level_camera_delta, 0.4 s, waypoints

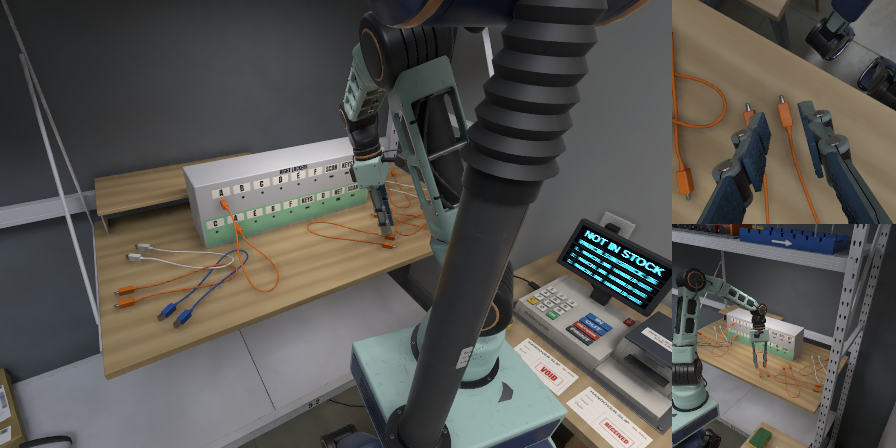R 148 505 768, 33 94 -10, -27 -1 -96, 30. Camera 583, 2 56 83, 100 -4 0

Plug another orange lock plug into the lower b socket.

R503555501500503500500
